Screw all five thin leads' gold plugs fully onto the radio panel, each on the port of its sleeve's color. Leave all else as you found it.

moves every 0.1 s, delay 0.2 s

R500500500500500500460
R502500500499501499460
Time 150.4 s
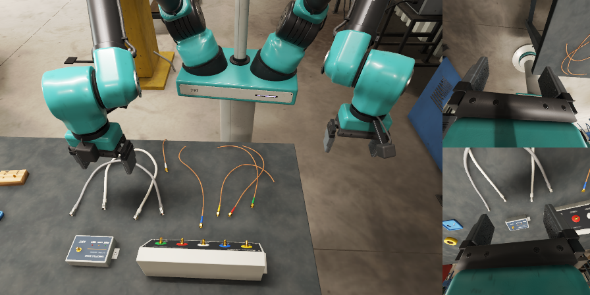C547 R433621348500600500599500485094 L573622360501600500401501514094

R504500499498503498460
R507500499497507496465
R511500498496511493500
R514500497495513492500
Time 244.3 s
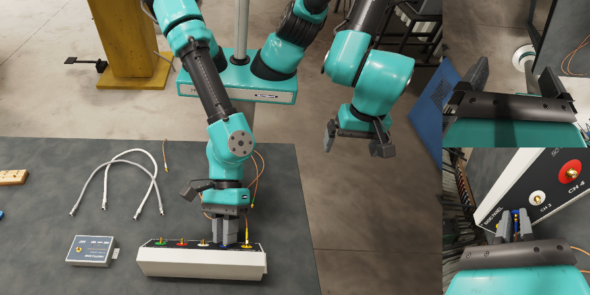C547 R498642312496558419415541533016 L573622360501600500401501514094

R500500500501470542500
R500500500501469543500
R500500500502469543500
R500500500502470542500
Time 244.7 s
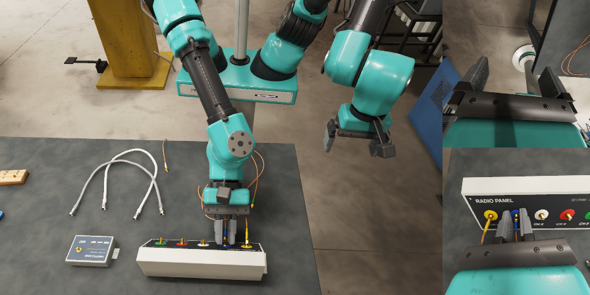C547 R498642312496558418403479489016 L573622360501600500401501514094

R500500500502470542500
R500500500502470543500
R500500500501470542500
R500500500502469543500
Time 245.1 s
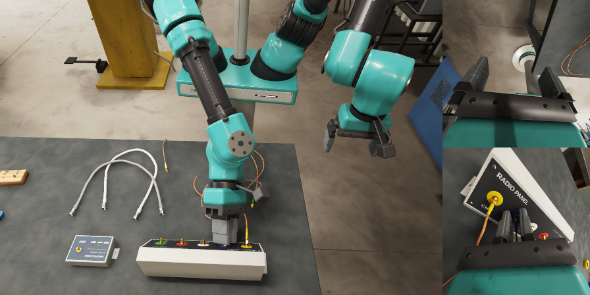C547 R498642312496558419449429451016 L573622360501600500401501514094

R500500500502470543500
R500500499501473538485
R501500500501485520500
R500500500500501499500
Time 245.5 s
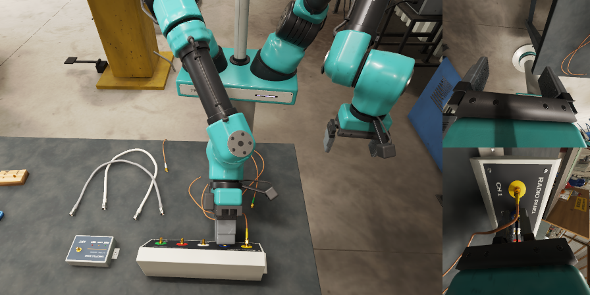C547 R497642312496558418526422443016 L573622360501600500401501514094

R500500501499515480500
R500500501499524466500
R500500501499527460500
R500500501499528460500
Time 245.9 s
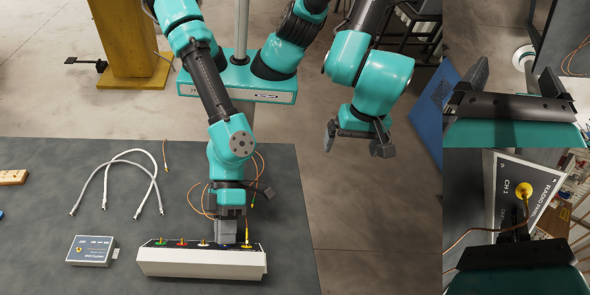C547 R498642312496557418532423444008 L573622360501600500401501514094

R500500501499529461500
R500500501498529460500
R500500501498528460500
R500500501499529460500
